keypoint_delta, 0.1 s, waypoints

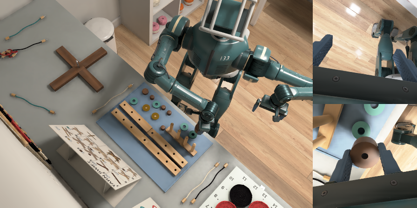R 262 1473 605, -8 100 -1, 8 1 100, 46. L 559 1340 625, 0 100 1, -91 0 42, 110. Base. Camera 2370, 3 89 45, 100 -3 0

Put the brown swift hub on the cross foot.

R491489516501500511500499493 L500500501500501498500500498 B499500500
